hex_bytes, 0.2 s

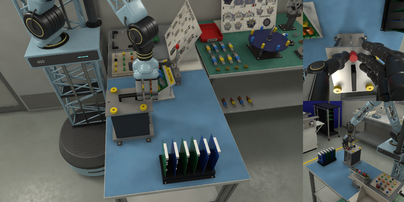R -42 677 655, 1 100 -6, 4 -6 -100, 15, tips 0 -21 176, 30 27 178, 0 18 177, -30 27 178. Base. Camera 928, -3 75 66, 100 4 0

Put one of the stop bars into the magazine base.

80280282D800800800FF3800800800800800800800800800800800800800800800
